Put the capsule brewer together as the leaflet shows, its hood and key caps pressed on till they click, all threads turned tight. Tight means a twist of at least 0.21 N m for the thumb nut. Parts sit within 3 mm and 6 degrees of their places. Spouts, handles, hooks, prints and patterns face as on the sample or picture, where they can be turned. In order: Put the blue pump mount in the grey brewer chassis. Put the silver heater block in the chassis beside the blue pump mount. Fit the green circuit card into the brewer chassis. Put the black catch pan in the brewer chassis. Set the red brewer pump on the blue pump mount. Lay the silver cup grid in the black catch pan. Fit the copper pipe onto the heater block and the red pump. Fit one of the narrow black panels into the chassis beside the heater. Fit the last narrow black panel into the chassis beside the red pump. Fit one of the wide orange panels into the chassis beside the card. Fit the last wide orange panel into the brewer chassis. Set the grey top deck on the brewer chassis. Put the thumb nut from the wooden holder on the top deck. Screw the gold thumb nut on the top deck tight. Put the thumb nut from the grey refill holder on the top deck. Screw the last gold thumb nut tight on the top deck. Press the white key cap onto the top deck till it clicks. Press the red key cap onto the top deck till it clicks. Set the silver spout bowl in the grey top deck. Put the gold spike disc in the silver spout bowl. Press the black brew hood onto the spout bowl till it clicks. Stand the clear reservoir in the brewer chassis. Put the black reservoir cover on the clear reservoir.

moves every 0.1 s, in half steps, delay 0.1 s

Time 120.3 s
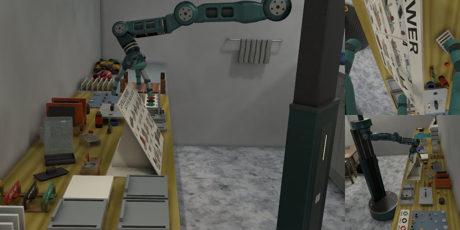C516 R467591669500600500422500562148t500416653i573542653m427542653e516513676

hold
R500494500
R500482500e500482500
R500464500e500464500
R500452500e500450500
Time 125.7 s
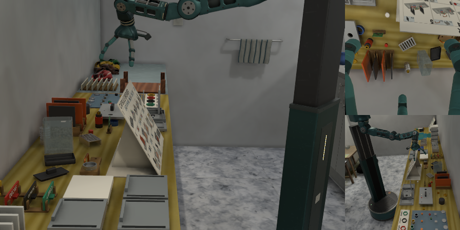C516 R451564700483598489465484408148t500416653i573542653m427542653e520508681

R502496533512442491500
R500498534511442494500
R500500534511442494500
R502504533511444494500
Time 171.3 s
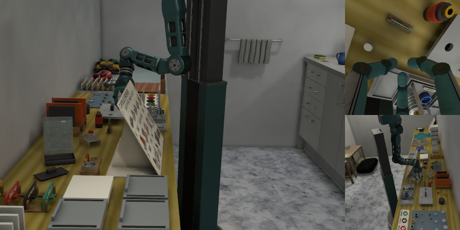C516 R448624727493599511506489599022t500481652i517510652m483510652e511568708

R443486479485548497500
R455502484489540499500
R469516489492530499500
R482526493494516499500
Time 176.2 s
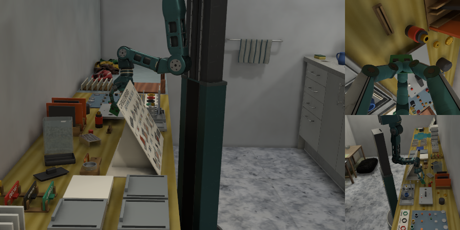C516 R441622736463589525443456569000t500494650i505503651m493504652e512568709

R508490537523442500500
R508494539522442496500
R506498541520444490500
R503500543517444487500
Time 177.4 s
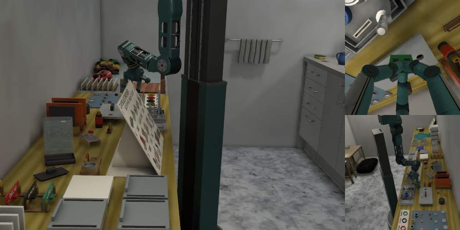C516 R452619763477597501414480454000t500494650i505503651m493504652e501570712

R552494538503444475500
R556498533506446478500
R556506527507448482500
R548518516505456486500
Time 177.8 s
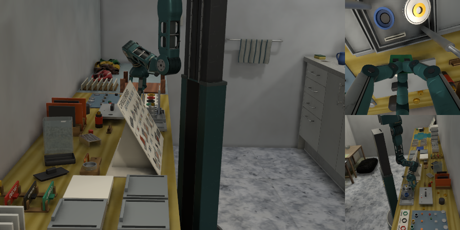C516 R464619771495600498437495422000t500494650i505503651m493504652e500570712

R536528510504468492500
R521532504502482496500
R508530501502492499500
R503518500
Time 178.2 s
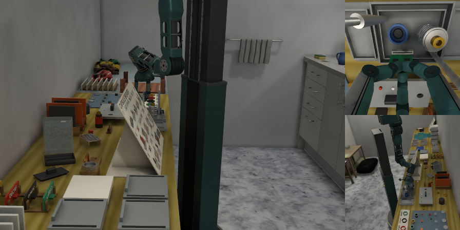C516 R471625773500600499454500411000t500494650i505503651m493504652e504569707

hold
hold
hold
R499502498497500502500
R499504498492498506500
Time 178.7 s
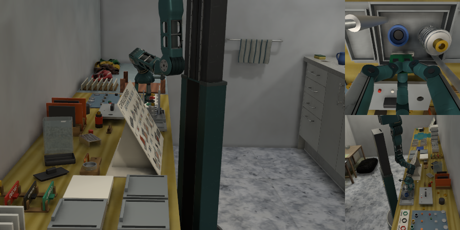C516 R471626773500600500455500411000t500494650i505503651m493504652e504569707

R500506500492498509500
R501506502493500508500
R502504499
hold
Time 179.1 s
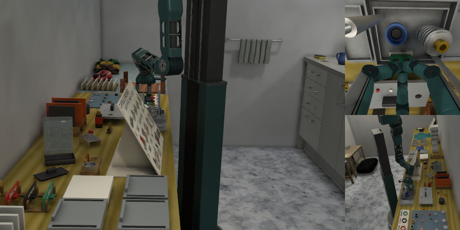C516 R471627773495600494455493411000t500494650i505503651m493504652e503569706

hold
hold
R500502503489500499500
R499504506480500498500
R499506506484500499500
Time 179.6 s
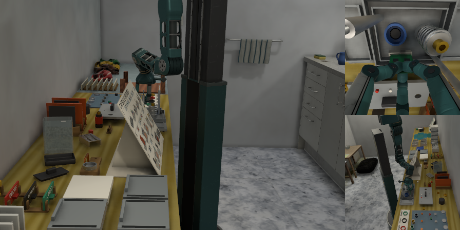C516 R471628773495600491455490411000t500494650i505503651m493504652e502569708

R500510503
R499506506
R501504507
R501504504503500500500
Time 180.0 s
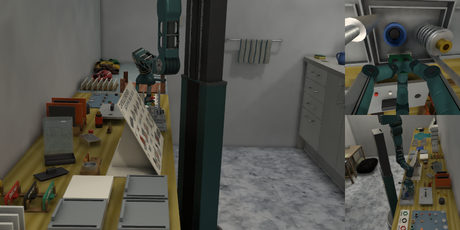C516 R471629774495599484455484412000t500494650i505503651m493504652e500570711

R500508500507500499500
R500510497509500498500
R500510497510500500500
R500510497510500500500
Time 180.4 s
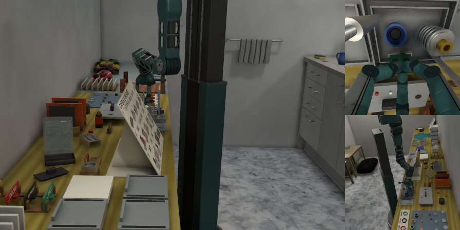C516 R471629774495599488456487411000t500494650i505503651m493504652e501569710

R502512496508500501500
R500512497506500501500
hold
hold
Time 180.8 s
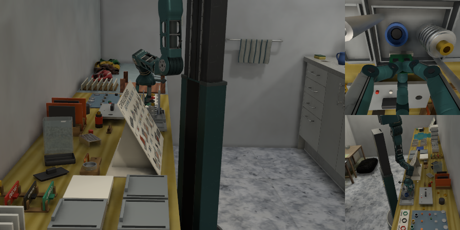C516 R471629774494600494456492411000t500494650i505503651m493504652e503569707

R500504497
R500494497
R499490498
R499490498
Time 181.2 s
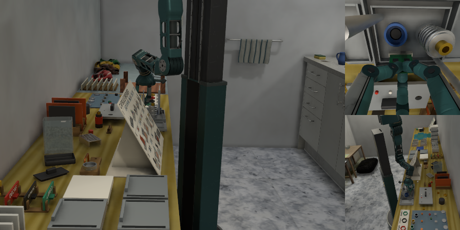C516 R471629773495600494456492411000t500494650i505503651m493504652e503569706

R500494500
hold
hold
hold
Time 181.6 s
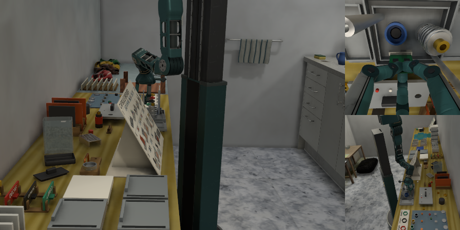C516 R471628773495600494456493411000t500494650i505503651m493504652e503569706

R500500503494500499500
R501500504490500500500
R501502504486500501500
R501502504487500500500
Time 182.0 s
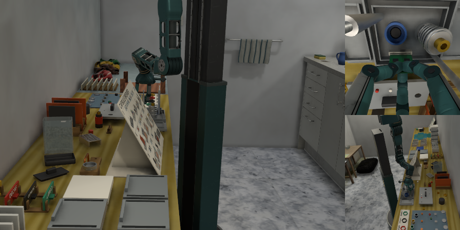C516 R471628773495599491456489411000t500494650i505503651m493504652e502569708

R501506502492500499500
R500508500
R501506504
R501504507
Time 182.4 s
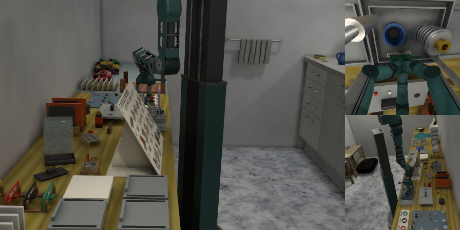C516 R471629774495599484456483412000t500494650i505503651m493504652e500570711

R499504506503500500500
R500504500507500499500
R500506497510500500500
R501506494511500501500
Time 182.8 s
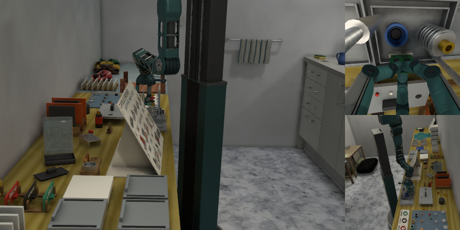C516 R471629775495599486456485412000t500493650i505503651m493504652e500570711

R499506493510500503500
R499506493508500501500
hold
hold
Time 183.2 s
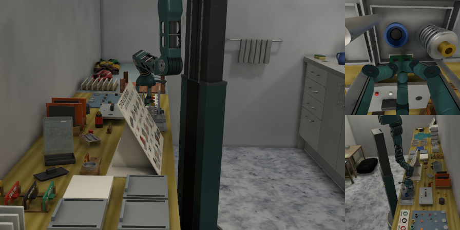C516 R471630773494600493456491411000t500494650i505503651m493504652e503569707

R500502500
hold
hold
R500506500
R500512500
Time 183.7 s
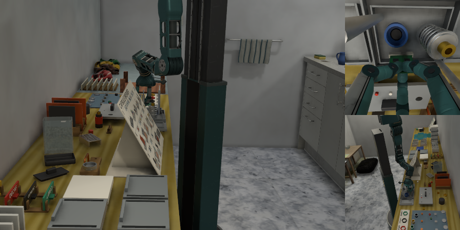C516 R471630773494600493456492411000t500494650i505503651m493504652e503569707

R500516500
R502516499
R500516500
R500516500
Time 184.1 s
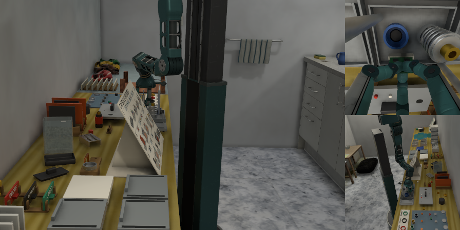C516 R471633773494600494456491411000t500494650i505503651m493504652e503569707

R500516500
hold
hold
R500510500
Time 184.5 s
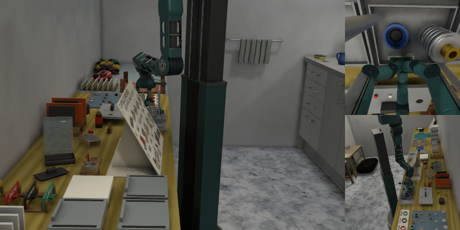C516 R471633773493600494456492411000t500494650i505503651m493504652e503569707

R502504499
R502502499
hold
hold
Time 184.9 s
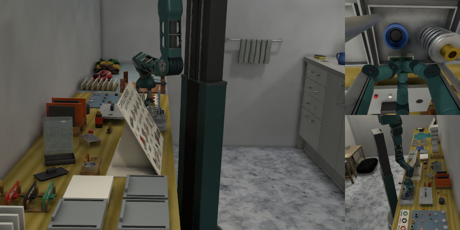C516 R471633773494600493456491411000t500494650i505503651m493504652e503569707

Rt500515491i479488484m523487483
Rt500506496i490494492m512493491
Rt500495501i503502500m499501499
Rt500491502i508505501m494503501
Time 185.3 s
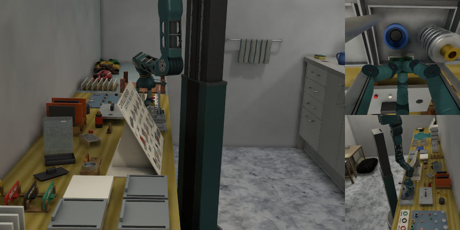C516 R471633773494600494456492411000t500493650i506503651m491505652e503569707

Rm495503501
Ri507504502
Ri503502501m498501500
Ri501500500
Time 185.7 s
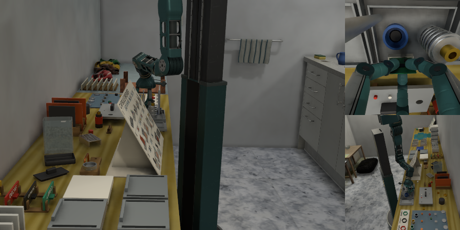C516 R471633773494600493456491411015t500485652i514508652m486508653e503569707

Rm501500500
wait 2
R500478500
R497458500
R487456500500504500500
R476464498497512500500
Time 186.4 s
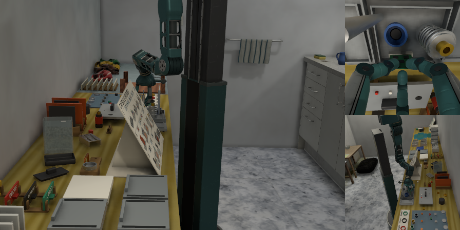C516 R471628773494600494456492411015t500484652i514508652m487508653e503569706

R458476492496520501500
R445488485494528502500
R443502466492534503500
R444510447494538505500
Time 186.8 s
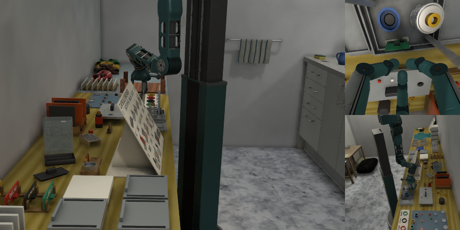C516 R462623771492599492444489418015t500484652i514508652m487508653e500570712

R449518428495542509500
R453522413493544513500
R456524405492546516500
R459522405491546517500
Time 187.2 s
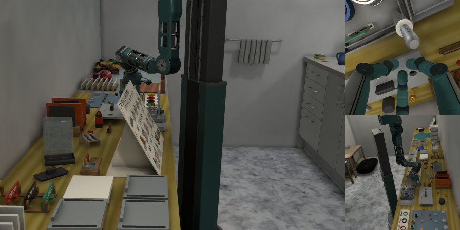C516 R451626757484598492423482439015t500484652i514508652m487508653e501570713

R462520405489544519500
R460518407489542519500
R463514407486542518500
R463508407485542517500t500497500i502501500m497501499
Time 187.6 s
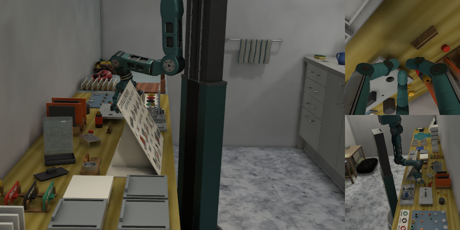C516 R442630737469595494410469468015t500484652i514508652m487508653e506569712

R463502407484544512500t500492500i507504500m493504499
R465498406483542508500t500487500i512507500m488507500
R466492405482542503500t500484500i515509500m485509500
R468486403482542499500t500482500i516509500m484509500
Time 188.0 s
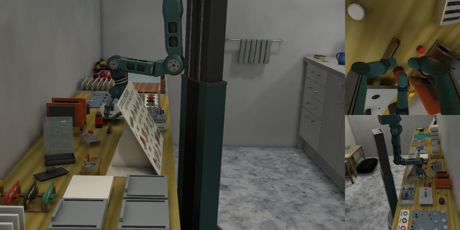C516 R434631717460592497408460501028t500477653i519511652m481511652e507569715

R473476400484540495500t500482500i516509500m484509500
R477470399485540494500t500482500i516509500m484510500
R481464398487538493500t500483500i516510500m483510500
R484458398485536491500t500483500i517510500m483510500
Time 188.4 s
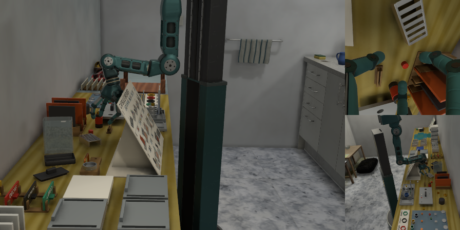C516 R428627696462593500412464532072t500454653i538522652m462522652e499570716

R484452401487534490500t500482500i517510500m484509500
R482452402489532489500t500482500i516509500m484509500
R481454404489530489500t500485500i515509500m484509500
R481456404490530487500t500489500
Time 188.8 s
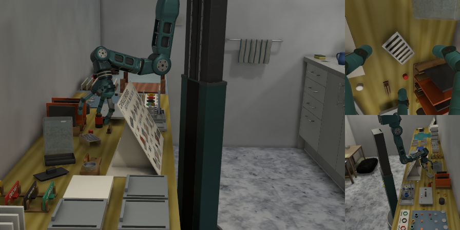C516 R426617675470595502421474556119t500432653i559534653m442534653e488569711

R475460403492530486500t500492500
R468464403491530485500
R462468405488528481500t500500499
R458474406488528479500
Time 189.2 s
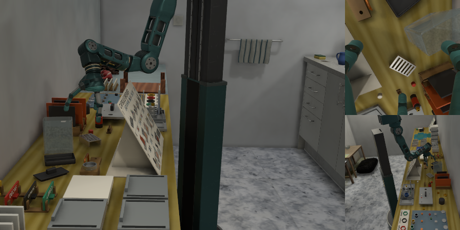C516 R421609654480598502434485574144t500419653i569540653m431540653e474565700

R453478407487528480500t500501500
R452482408485528481500
R454488412484528482500
R458494416484528482500
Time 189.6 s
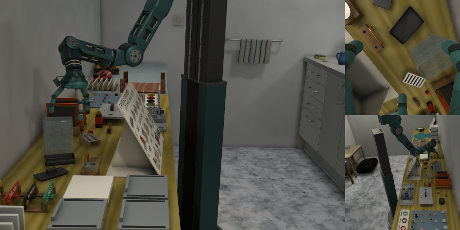C516 R411604633496600496450501587143t500420653i569540653m431540653e459556688

R466508433485524487500
R476520453488518491500
R486528475493510498500
R494528489496504501500
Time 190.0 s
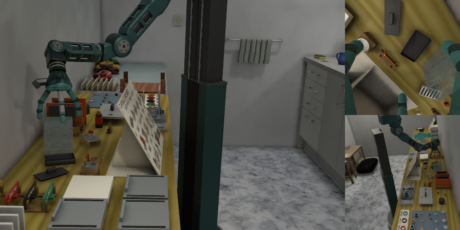C516 R405605618505599487467514593143t500420653i569540653m431540653e449546681

R499518498
hold
hold
hold
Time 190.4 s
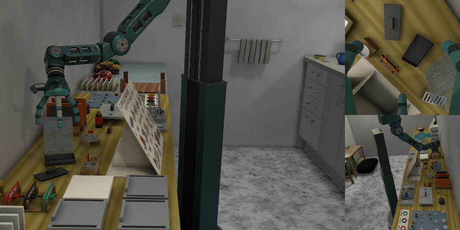C516 R404609617505599485469516594143t500420653i569540653m431540653e448545680

hold
R500508500e500508500
R500522500e500522500
R500536500e500536500
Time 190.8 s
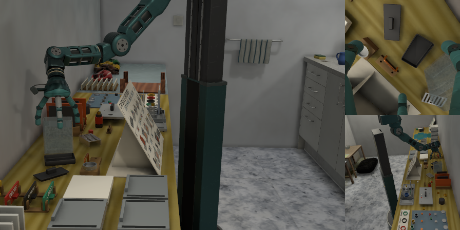C516 R404610617505599485469516594143t500420653i569540653m431540653e448546680

R500548500e499540498
R500550500e499538498
R499544498e499536498
R499538498e499538498
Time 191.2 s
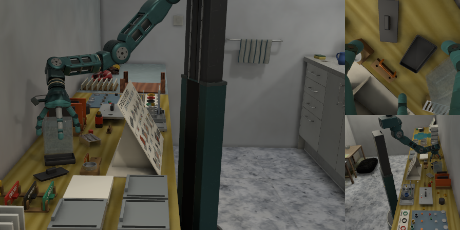C516 R404620617505599485469516594143t500420653i569540653m431540653e448554680

R500538500e500542500
R501542502e500542500
R501540502e500542500
R500538500e500540500
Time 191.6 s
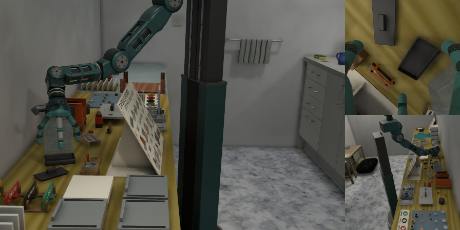C516 R404629617505599485469516594143t500420653i569540653m431540653e448562680

R500538500e500540500
R500532500e500542500
R500516500e501532502
hold
